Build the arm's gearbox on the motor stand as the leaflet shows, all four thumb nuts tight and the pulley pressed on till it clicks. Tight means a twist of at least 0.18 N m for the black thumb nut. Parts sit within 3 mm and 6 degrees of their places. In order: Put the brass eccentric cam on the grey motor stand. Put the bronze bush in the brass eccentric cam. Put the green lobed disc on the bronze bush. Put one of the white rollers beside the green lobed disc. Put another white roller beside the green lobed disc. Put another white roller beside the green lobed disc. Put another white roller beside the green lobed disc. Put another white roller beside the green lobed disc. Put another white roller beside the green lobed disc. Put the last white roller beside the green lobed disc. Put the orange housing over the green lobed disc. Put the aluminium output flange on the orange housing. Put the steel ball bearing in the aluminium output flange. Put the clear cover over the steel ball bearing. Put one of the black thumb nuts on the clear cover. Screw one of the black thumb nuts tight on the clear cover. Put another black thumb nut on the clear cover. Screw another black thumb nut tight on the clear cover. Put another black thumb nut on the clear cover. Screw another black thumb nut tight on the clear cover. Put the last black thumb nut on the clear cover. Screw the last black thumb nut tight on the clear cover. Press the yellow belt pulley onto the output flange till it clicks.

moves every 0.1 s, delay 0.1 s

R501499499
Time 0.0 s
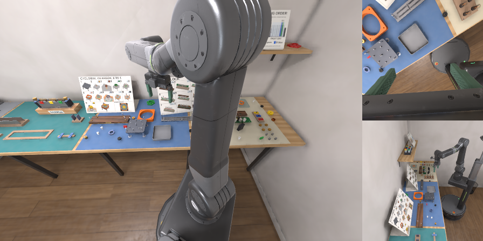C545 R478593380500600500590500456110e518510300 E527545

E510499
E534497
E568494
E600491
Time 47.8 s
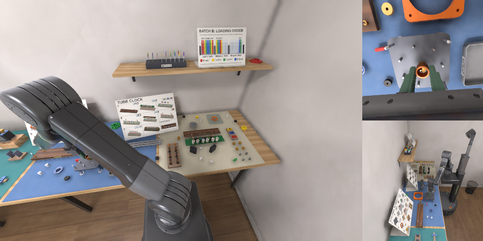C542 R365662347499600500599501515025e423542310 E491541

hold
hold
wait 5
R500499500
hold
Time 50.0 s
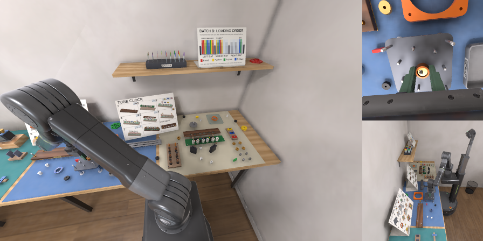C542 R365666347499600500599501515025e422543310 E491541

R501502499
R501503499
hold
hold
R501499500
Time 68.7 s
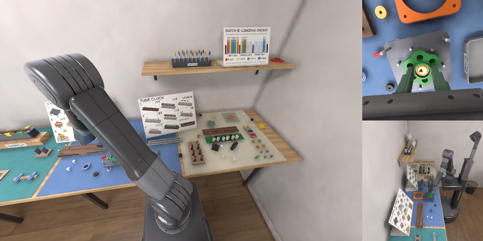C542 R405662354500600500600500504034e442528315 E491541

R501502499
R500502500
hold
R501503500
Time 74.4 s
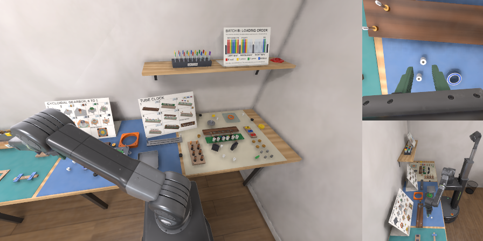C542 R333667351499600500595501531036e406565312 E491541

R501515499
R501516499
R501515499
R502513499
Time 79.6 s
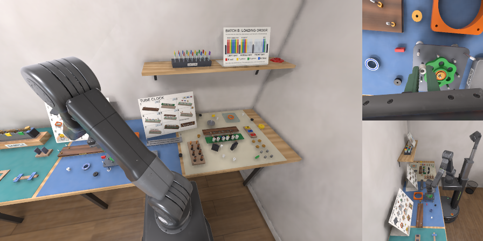C542 R393658357500600500595500531013e439530315 E491541

R501502499
R501503499
R501503499
R501503499
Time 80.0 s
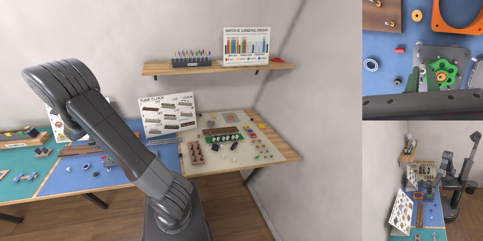C542 R393659357500600500595500531013e438531315 E491541

R501503500
R501503500
R501502500
R501502499
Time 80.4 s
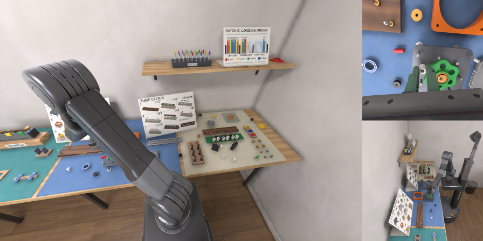C542 R393661357500600500595500531013e437532316 E491541

R501502500
R501503500
R501503500
R500502499
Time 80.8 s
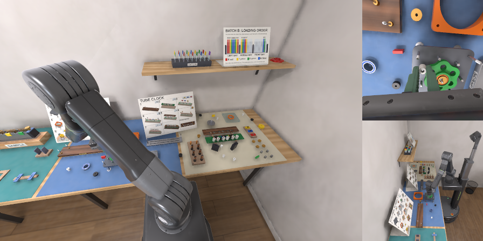C542 R393662357500600500595500531013e436532316 E491541

R500501499
hold
hold
R501500500500501500515
R501500500500501500513
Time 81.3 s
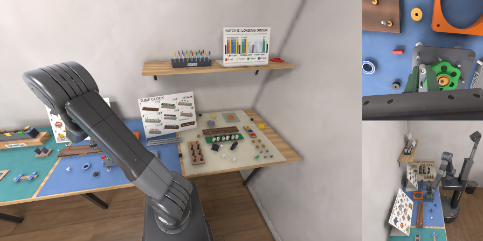C542 R393663357500600500595500530013e436533316 E491541

hold
hold
hold
hold
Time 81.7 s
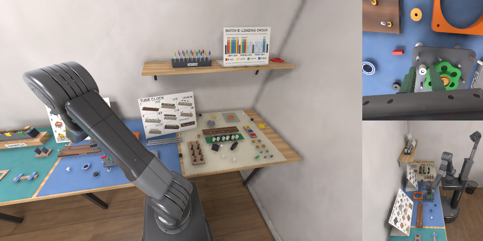C542 R393663357500600500595500530026e436533316 E491541

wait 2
R501493499
R501486499
R500478499500499501500
R498473498
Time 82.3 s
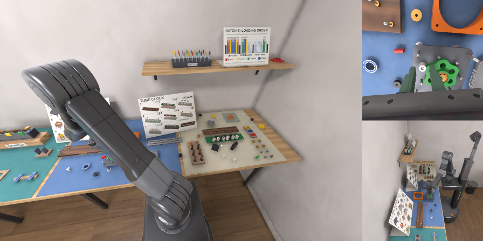C542 R386658360499600500595501531026e433530318 E491541

R486473495
R473479491
R464491487
R461501485
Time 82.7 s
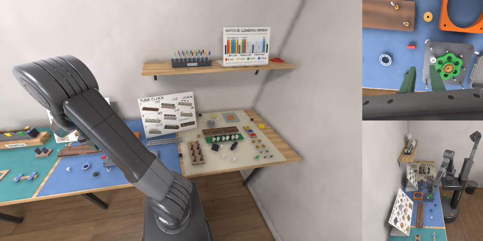C542 R382649353499600500595501531026e438530311 E491541

R460506485
R460507486
R458506487
R456505487
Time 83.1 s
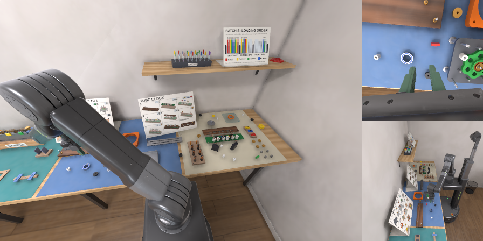C542 R364652347500600500595500531026e427537308 E491541

R457507486
R459511486
R462517487
R466522490
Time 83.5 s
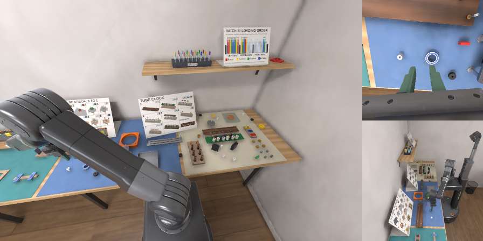C542 R345657342500600500595500531026e415549306 E491541

R471522492
R477518494
R484514495
R490510496
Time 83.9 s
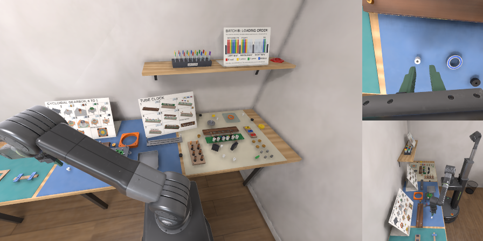C542 R335666339500600500595500531026e407559305 E491541

R495505498
hold
hold
hold
R501502500
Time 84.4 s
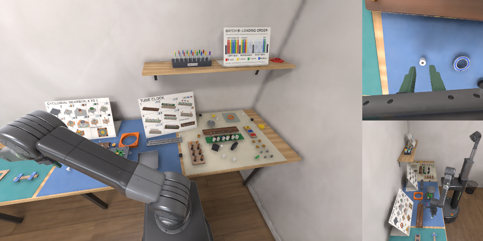C542 R333668338499600500595501531026e406561305 E491541

R501506500
R501511500
R501513500
R501514500
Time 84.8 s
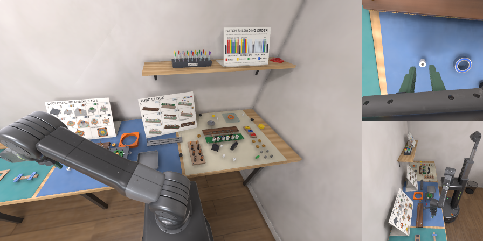C542 R333671338499600500595501531026e405564306 E491541

R501514500
R501512500
R501508500
R501503499
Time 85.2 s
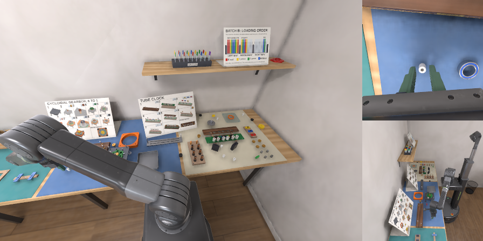C542 R333677338499600500595501531026e403566306 E491541

R501501499
hold
R501499500
R501499500500500500474
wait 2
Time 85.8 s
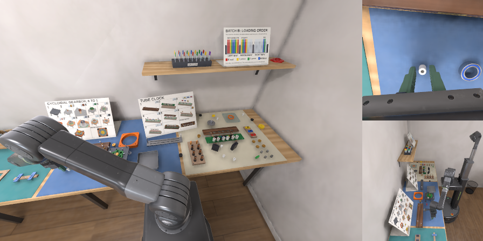C542 R333678338499600500595501531026e403567306 E491541

hold
hold
hold
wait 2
R501492500
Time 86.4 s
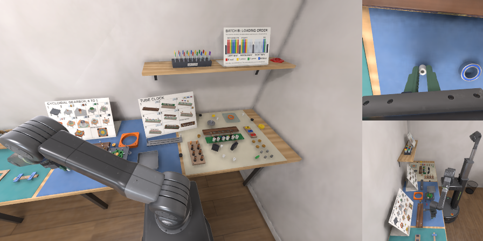C542 R333678338499600500595501531014e403567306 E491541

R501484500
R501476500
R501471499
R505464500
